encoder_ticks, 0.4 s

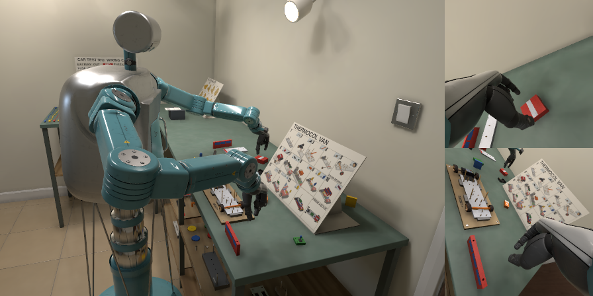R joints 62 72 -71 114 80 -45 -6, 444 -273 112, 0 0 -100, 70 72 0, 7, tips 15 31 125, 15 62 126, 6 44 74. L joints 61 41 -60 74 28 -80 80, 599 389 67, 0 0 -100, -65 -76 0, 39, tips 15 -10 125, 15 -84 126, 7 -44 75. Torso joints 359. Base. Camera 287 -1023 600, 7 93 -35, 100 -6 4
2757,2867,1235,3343,2954,1531,1975,7,15,31,125,15,62,126,6,44,74,2738,2519,1363,2895,2369,1134,2953,39,15,-10,125,15,-84,126,7,-44,75,359,0,0,2048

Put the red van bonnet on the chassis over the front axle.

2757,2867,1235,3344,2954,1531,1975,7,15,31,125,15,63,126,6,44,73,2719,2514,1361,2878,2355,1167,2959,39,15,-10,125,15,-84,126,7,-44,75,359,0,0,2048
